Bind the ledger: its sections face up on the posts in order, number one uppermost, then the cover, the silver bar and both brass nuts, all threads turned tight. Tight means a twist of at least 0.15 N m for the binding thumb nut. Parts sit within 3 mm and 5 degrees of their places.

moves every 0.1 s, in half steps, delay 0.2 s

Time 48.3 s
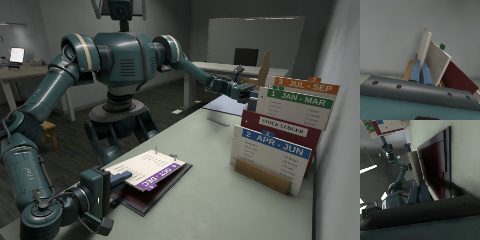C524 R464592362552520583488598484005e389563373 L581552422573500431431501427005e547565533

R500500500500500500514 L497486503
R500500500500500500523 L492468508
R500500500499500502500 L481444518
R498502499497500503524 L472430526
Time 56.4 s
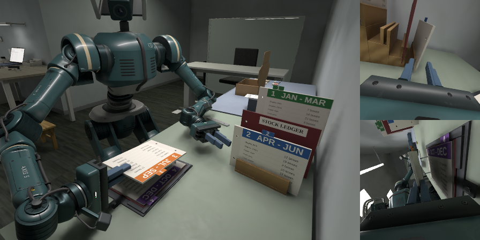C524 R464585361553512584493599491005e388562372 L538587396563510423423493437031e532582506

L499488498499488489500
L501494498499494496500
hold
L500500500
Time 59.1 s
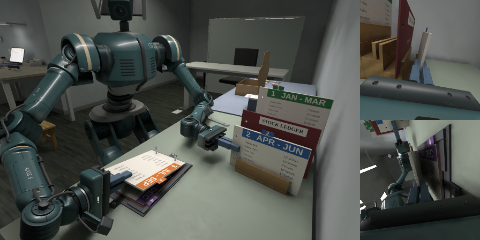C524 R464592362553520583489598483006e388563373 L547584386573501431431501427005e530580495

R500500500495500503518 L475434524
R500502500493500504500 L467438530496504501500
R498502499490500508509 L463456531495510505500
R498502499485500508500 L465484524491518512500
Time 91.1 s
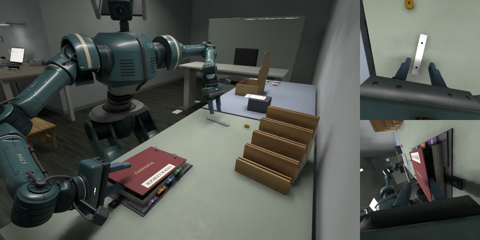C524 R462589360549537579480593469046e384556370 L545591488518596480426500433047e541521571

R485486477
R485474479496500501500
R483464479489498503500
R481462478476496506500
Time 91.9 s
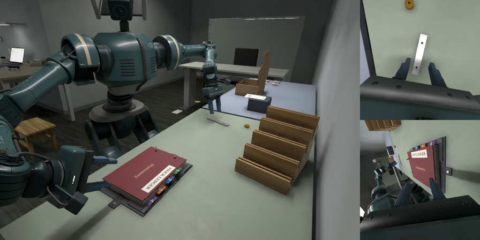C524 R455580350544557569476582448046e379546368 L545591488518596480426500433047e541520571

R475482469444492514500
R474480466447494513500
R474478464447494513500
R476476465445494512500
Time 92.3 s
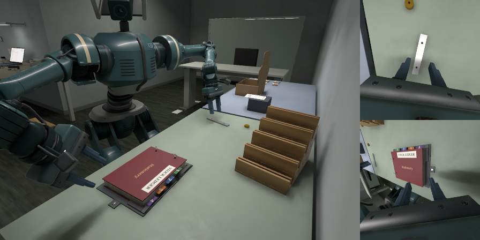C524 R450576344536582545474555421046e373540368 L545591488518596480426500433047e541521571

R481476464445494512500
R481474462446494515500
R481470462446494515500
R481468462447494513500
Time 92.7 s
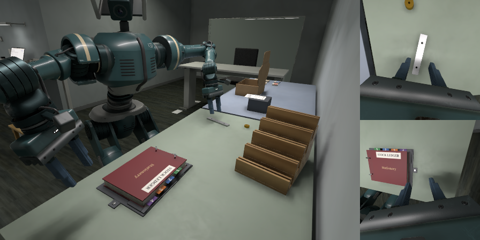C524 R444571336526596510475516405046e368534370 L545591488518596480426500433047e541521571

R483468464449494513500
R487472472458496511500
R493480479471498509500
R495488488482498504500
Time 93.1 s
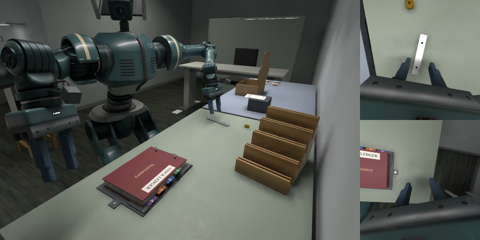C524 R440564328517594472480475405046e364531371 L545591488518596480426500433047e541521571

hold
hold
hold
hold
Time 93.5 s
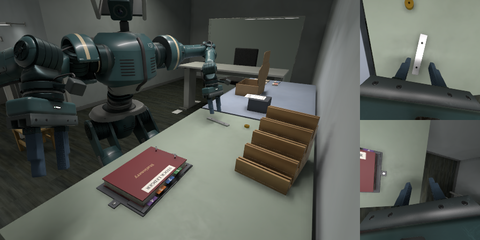C524 R439561325514590458483460410046e363530372 L545591488518596480426500433047e541521571

hold
L505512497500500500496
L510524494500500500492
L512536493
L512540493
L508534492498502499500
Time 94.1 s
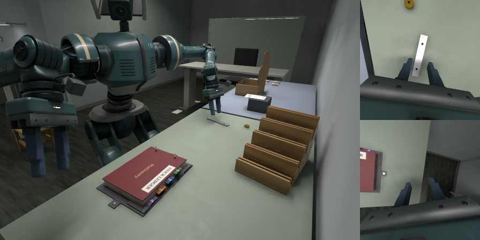C524 R439561325514590458483461410046e363530372 L547595487518596480426500433039e541528571

L506526493
L503520495500500500500
L503514497500500500497
L501508498500500500500
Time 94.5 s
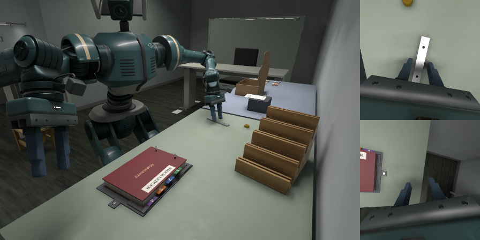C524 R439561325514590458483461410046e363530372 L548601486518596479425500433039e540534571

hold
hold
L500502500500500500464
hold
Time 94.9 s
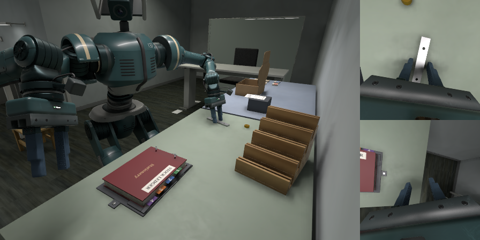C524 R439561325514590458483461410046e363530372 L549603485518596479425500433036e540537570

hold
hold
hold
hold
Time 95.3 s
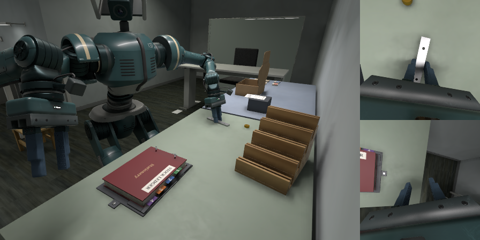C524 R439561325514590458483461410046e363530372 L549603485519596479425500433021e540537570

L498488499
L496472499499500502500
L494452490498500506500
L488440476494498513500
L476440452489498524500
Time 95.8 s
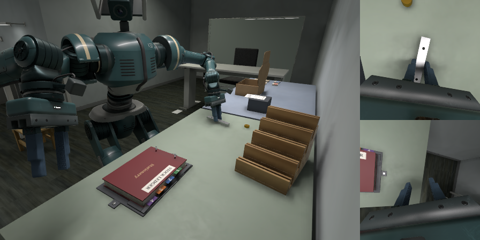C524 R439561325514590458483461410046e363530372 L548600485518596479425500433021e541535570

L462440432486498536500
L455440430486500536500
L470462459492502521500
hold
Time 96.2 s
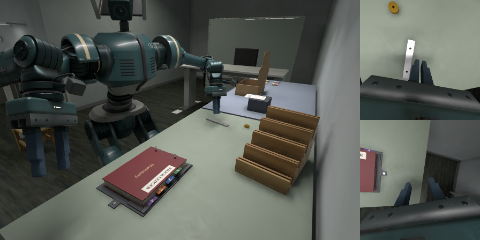C524 R439561325514590458483461410046e363530372 L543587476502596473428482433002e543545565

hold
L504504509501500496540
L507508519503498490540
L512518534507496483540
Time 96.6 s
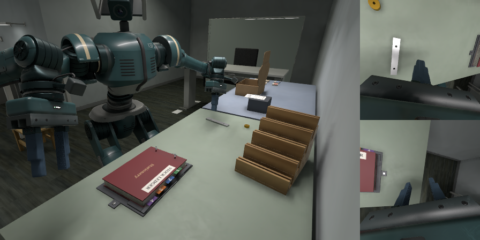C524 R439561325514590458483461410046e363530372 L539583470493595469430473434000e544550559

L516526550509496475536
L518528557509496473500
L517526552509496475500
L514520539507496481500
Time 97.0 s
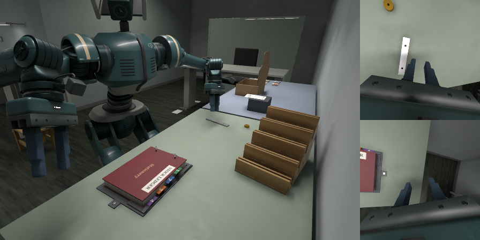C524 R439561325514590458483461410046e363530372 L542587479508596474428487431032e542536569

L510514525506498487500
L505506514
hold
hold
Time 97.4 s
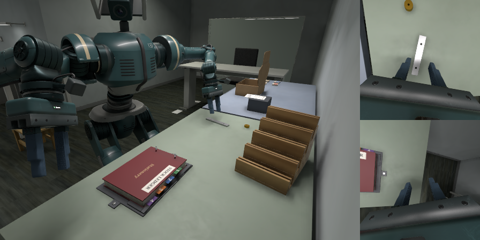C524 R439561325514590458483461410046e363530372 L545591486520596479429499430046e541525571

hold
L503512497500500500496
L505526495498500499493
L508538494
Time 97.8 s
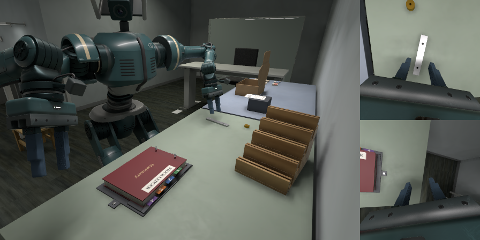C524 R439561325514590458483461410046e363530372 L545591487520596479429500430046e541525571

L508540492
L507536489500500500497
L506528491
L505520495
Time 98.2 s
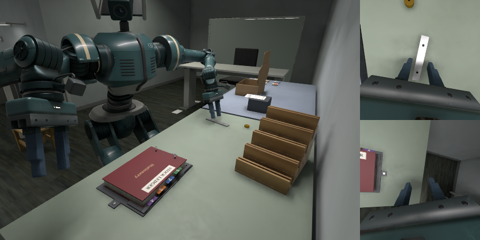C524 R439561325514590458483461410046e363530372 L546598485520596479429499430039e540533571

L503514497
hold
L500502500
L500500500500500500464
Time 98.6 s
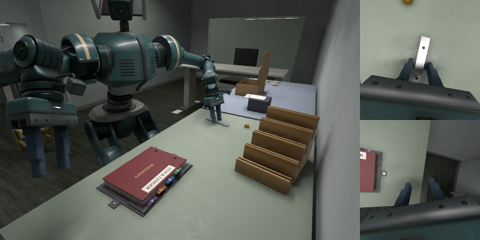C524 R439561325514590458483461410046e363530372 L548603484520596479429499430036e540540570

hold
hold
hold
hold
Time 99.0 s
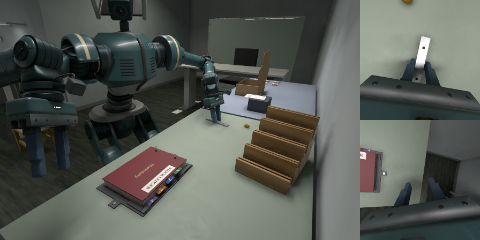C524 R439561325514590458483461410046e363530372 L548603484520596479429499430022e539541570

hold
L500488500
L498472499
L494452492497500505500
